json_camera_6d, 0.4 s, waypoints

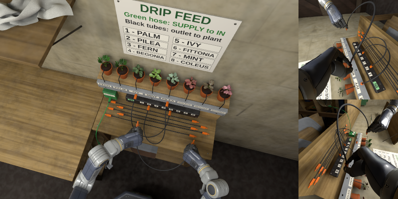R 212 232 1019, 23 -51 83, -95 -28 9, 1, tips 16 36 124, 16 58 125, 7 45 63, -10 43 56, -22 42 51. L -58 141 984, 14 -53 84, -99 -15 7, 1, tips 15 -35 124, 16 -57 126, 7 -45 63, -10 -43 56, -22 -42 50. Base. Camera 1985, 1 -38 -93
{"right": {"position": [0.212, 0.232, 1.019], "rotation": [-0.186, 0.810, 0.556, -0.954, -0.284, 0.094], "gripper": 0.001, "thumb": [0.016, 0.036, 0.124], "index": [0.016, 0.058, 0.125], "middle": [0.007, 0.045, 0.063], "ring": [-0.010, 0.043, 0.056], "little": [-0.022, 0.042, 0.051]}, "left": {"position": [-0.058, 0.141, 0.984], "rotation": [-0.087, 0.834, 0.546, -0.987, -0.147, 0.068], "gripper": 0.001, "thumb": [0.015, -0.035, 0.124], "index": [0.016, -0.057, 0.126], "middle": [0.007, -0.045, 0.063], "ring": [-0.010, -0.043, 0.056], "little": [-0.022, -0.042, 0.050]}, "base": [0.000, 0.000, 0.000]}

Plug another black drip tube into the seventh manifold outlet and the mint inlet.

{"right": {"position": [0.195, 0.142, 1.143], "rotation": [-0.093, 0.832, 0.546, -0.987, -0.148, 0.056], "gripper": 0.000, "thumb": [0.018, 0.053, 0.118], "index": [0.019, 0.042, 0.119], "middle": [0.007, 0.045, 0.063], "ring": [-0.010, 0.044, 0.055], "little": [-0.021, 0.042, 0.051]}, "left": {"position": [-0.005, 0.051, 1.063], "rotation": [-0.173, 0.816, 0.551, -0.954, -0.279, 0.113], "gripper": 0.000, "thumb": [0.018, -0.052, 0.118], "index": [0.019, -0.041, 0.120], "middle": [0.007, -0.045, 0.063], "ring": [-0.010, -0.043, 0.056], "little": [-0.022, -0.042, 0.050]}, "base": [0.000, 0.000, 0.000]}
